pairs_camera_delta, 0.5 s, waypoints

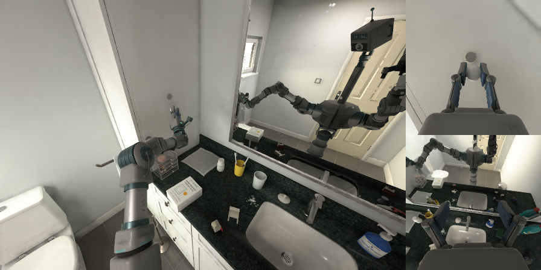R 522 -68 306, 54 -3 84, 82 23 -52, 96. L -171 -157 872, -22 -89 40, 53 23 81, 27. Base. Head 43 31. Camera 1700, 1 -85 -53

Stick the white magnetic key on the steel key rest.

R: position x=+10 y=+6 z=-7 rotation rx=+0.3 ry=-0.3 rz=+0.3 | L: position x=+10 y=-2 z=-11 rotation rx=+0.3 ry=-0.2 rz=+0.2 grip=-27 | base forward=-1 left=+2 turn_left=+0.1
